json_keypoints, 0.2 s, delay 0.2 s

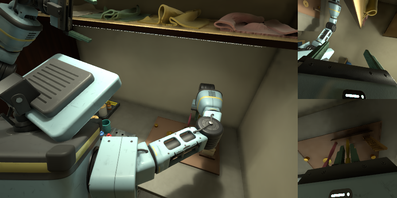R 506 -639 103, 0 -1 -100, -35 -94 1, 17. L 355 -130 647, -22 -92 -32, -4 -31 95, 110. Base. Camera -203 -317 734, 82 -2 -57, 0 -100 3
{"right": {"points": [505.8, -638.3, 223.5, 512.4, -621.6, 103.3, 499.3, -656.6, 103.6]}, "left": {"points": [381.1, -18.8, 685.3, 352.0, -150.0, 709.0, 357.9, -109.1, 585.7]}, "base": [0.0, 0.0, 0.000]}

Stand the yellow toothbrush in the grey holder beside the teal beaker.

{"right": {"points": [505.7, -638.0, 229.6, 510.6, -626.1, 109.6, 501.0, -651.5, 109.7]}, "left": {"points": [381.3, -18.5, 685.2, 352.3, -149.8, 708.8, 358.1, -108.9, 585.6]}, "base": [-0.1, 0.2, 0.000]}
